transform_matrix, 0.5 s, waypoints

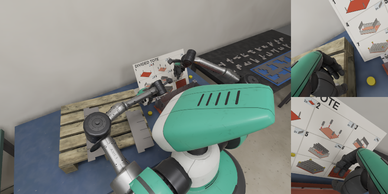R 490 -415 198, -6 2 -100, 84 -54 -6, 13, tips 15 33 124, 23 61 125, 7 61 125, -10 40 66, -22 40 59. L 479 -129 162, 0 -1 -100, -100 -3 0, 17, tips 15 -31 124, 21 -63 126, 4 -63 125, -13 -64 122, -27 -66 110. Base. Camera 8 287 858, 52 -45 -72, -66 -75 -1
right matrix: 0.540 0.840 -0.058 0.490 0.842 -0.539 0.024 -0.415 -0.011 -0.061 -0.998 0.198; gripper: 0.013; thumb: 0.015 0.033 0.124; index: 0.023 0.061 0.125; middle: 0.007 0.061 0.125; ring: -0.010 0.040 0.066; little: -0.022 0.040 0.059
left matrix: 0.029 -1.000 0.003 0.479 -1.000 -0.029 -0.005 -0.129 0.005 -0.003 -1.000 0.162; gripper: 0.017; thumb: 0.015 -0.031 0.124; index: 0.021 -0.063 0.126; middle: 0.004 -0.063 0.125; ring: -0.013 -0.064 0.122; little: -0.027 -0.066 0.110
base: 0.000 0.000 0.000

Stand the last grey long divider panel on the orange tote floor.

right matrix: 0.540 0.840 -0.056 0.489 0.841 -0.540 0.024 -0.416 -0.010 -0.060 -0.998 0.199; little: -0.021 0.040 0.059
left matrix: 0.030 -1.000 -0.004 0.477 -0.999 -0.030 -0.019 -0.130 0.019 0.004 -1.000 0.162; index: 0.021 -0.063 0.125; ring: -0.013 -0.063 0.122
base: 0.006 0.056 0.172
